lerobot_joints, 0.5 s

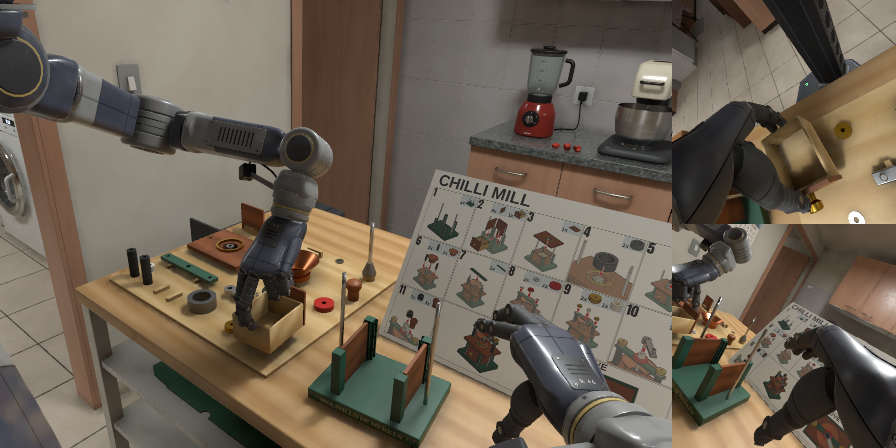R joints 37 51 -50 46 115 -81 -85, 580 -140 1034, 5 65 -75, 26 72 64, 96, tips 15 -12 123, 21 106 124, 4 106 125, -13 107 122, -28 104 102. L joints 48 66 -92 87 93 -92 -100, 399 177 970, 12 10 -99, 76 63 15, 90, tips 14 5 124, 24 -100 125, 7 -101 125, -10 -41 58, -22 -41 53. Torso joints 702. Base. Camera 269 -473 1392, 31 86 -40, 94 -33 3
{"right_j1.pos": 36.7, "right_j2.pos": 50.9, "right_j3.pos": -50.1, "right_j4.pos": 46.3, "right_j5.pos": 114.8, "right_j6.pos": -80.6, "right_j7.pos": -84.9, "right_grip.pos": 100, "right_thumb_x.pos": 14.9, "right_thumb_y.pos": -12.0, "right_thumb_z.pos": 123.1, "right_index_x.pos": 21.1, "right_index_y.pos": 105.7, "right_index_z.pos": 124.2, "right_middle_x.pos": 3.9, "right_middle_y.pos": 106.3, "right_middle_z.pos": 125.3, "right_ring_x.pos": -12.5, "right_ring_y.pos": 106.7, "right_ring_z.pos": 121.6, "right_little_x.pos": -28.1, "right_little_y.pos": 104.4, "right_little_z.pos": 102.2, "left_j1.pos": 47.6, "left_j2.pos": 65.6, "left_j3.pos": -91.6, "left_j4.pos": 87.0, "left_j5.pos": 93.2, "left_j6.pos": -92.0, "left_j7.pos": -100.1, "left_grip.pos": 94, "left_thumb_x.pos": 14.2, "left_thumb_y.pos": 4.5, "left_thumb_z.pos": 124.3, "left_index_x.pos": 24.1, "left_index_y.pos": -100.1, "left_index_z.pos": 125.0, "left_middle_x.pos": 6.7, "left_middle_y.pos": -100.6, "left_middle_z.pos": 125.1, "left_ring_x.pos": -9.8, "left_ring_y.pos": -40.6, "left_ring_z.pos": 58.1, "left_little_x.pos": -21.6, "left_little_y.pos": -40.7, "left_little_z.pos": 52.9, "t1.pos": 702.4, "forward.pos": 0.0, "left.pos": 0.0, "turn_left.pos": 0.0}

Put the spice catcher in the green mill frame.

{"right_j1.pos": 36.7, "right_j2.pos": 51.0, "right_j3.pos": -50.1, "right_j4.pos": 46.2, "right_j5.pos": 114.8, "right_j6.pos": -80.7, "right_j7.pos": -84.9, "right_grip.pos": 100, "right_thumb_x.pos": 14.9, "right_thumb_y.pos": -12.0, "right_thumb_z.pos": 123.1, "right_index_x.pos": 21.1, "right_index_y.pos": 105.6, "right_index_z.pos": 124.3, "right_middle_x.pos": 3.9, "right_middle_y.pos": 106.3, "right_middle_z.pos": 125.3, "right_ring_x.pos": -12.6, "right_ring_y.pos": 106.7, "right_ring_z.pos": 121.6, "right_little_x.pos": -28.1, "right_little_y.pos": 104.3, "right_little_z.pos": 102.2, "left_j1.pos": 51.6, "left_j2.pos": 71.3, "left_j3.pos": -82.6, "left_j4.pos": 95.4, "left_j5.pos": 99.1, "left_j6.pos": -92.3, "left_j7.pos": -75.8, "left_grip.pos": 78, "left_thumb_x.pos": 15.7, "left_thumb_y.pos": -28.3, "left_thumb_z.pos": 124.9, "left_index_x.pos": 22.9, "left_index_y.pos": -81.2, "left_index_z.pos": 126.9, "left_middle_x.pos": 6.5, "left_middle_y.pos": -85.3, "left_middle_z.pos": 125.3, "left_ring_x.pos": -10.2, "left_ring_y.pos": -41.8, "left_ring_z.pos": 56.1, "left_little_x.pos": -21.4, "left_little_y.pos": -41.2, "left_little_z.pos": 51.9, "t1.pos": 702.1, "forward.pos": 0.0, "left.pos": 0.0, "turn_left.pos": 0.0}
